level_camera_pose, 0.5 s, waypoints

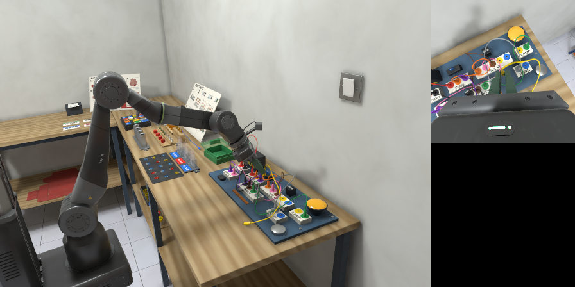R 131 518 992, 56 83 1, 2 0 -100, 9. Base. Camera 1483, -2 38 92, 100 6 0
R533630498556583501502500400009 B500500500

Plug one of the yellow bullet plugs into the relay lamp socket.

R547647501557582501502500400000
